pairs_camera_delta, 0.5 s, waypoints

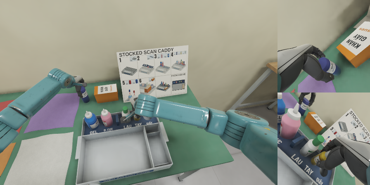R -11 100 638, 3 66 75, -26 -72 64, 25, tips 14 25 125, 21 66 125, 4 64 126. L -332 -10 750, -1 66 75, 17 74 -65, 66, tips 15 -6 124, 21 -88 125, 4 -88 125. Base. Head 0 49. Camera 647, 0 -66 -75

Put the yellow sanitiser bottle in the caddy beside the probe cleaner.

R: position x=+0 y=+8 z=+10 rotation rx=+0.0 ry=+0.0 rz=+0.0 grip=-15 thumb thumb_x=+0 thumb_y=+14 thumb_z=-3 index index_x=+0 index_y=-7 index_z=-2 middle middle_x=+1 middle_y=-7 middle_z=-3 | L: position x=+0 y=+0 z=+0 grip=+1 thumb thumb_x=+0 thumb_y=+0 thumb_z=+0 index index_x=+0 index_y=+1 index_z=+0 middle middle_x=+0 middle_y=+0 middle_z=+0 | head pan=-0.2 tilt=+0.0
